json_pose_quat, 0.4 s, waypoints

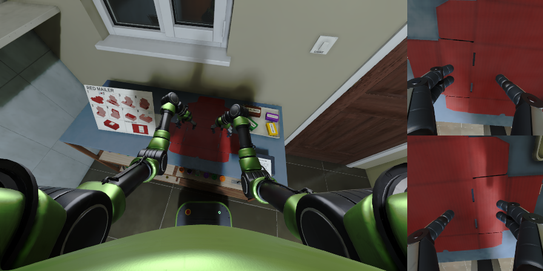R 583 -108 60, 0 -1 -100, -20 -98 1, 76, tips 0 -47 146, 12 46 147, -12 46 147. L 628 118 60, 0 2 -100, -20 -98 -2, 76, tips 0 47 146, 12 -46 147, -12 -46 147. Base. Camera 102 1 859, 50 0 -87, 1 -100 0
{"right": {"position": [0.583, -0.108, 0.060], "rotation": [0.007, 0.995, -0.101, 0.002], "gripper": 0.076, "thumb": [0.000, -0.047, 0.146], "index": [0.012, 0.046, 0.147], "middle": [-0.012, 0.046, 0.147]}, "left": {"position": [0.628, 0.118, 0.060], "rotation": [0.008, -0.995, 0.101, 0.000], "gripper": 0.076, "thumb": [0.000, 0.047, 0.146], "index": [0.012, -0.046, 0.147], "middle": [-0.012, -0.046, 0.147]}, "base": [0.000, 0.000, 0.000]}

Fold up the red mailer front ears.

{"right": {"position": [0.583, -0.108, 0.040], "gripper": 0.077, "thumb": [0.000, -0.048, 0.146]}, "left": {"position": [0.628, 0.118, 0.041], "index": [0.012, -0.047, 0.147], "middle": [-0.012, -0.047, 0.147]}}
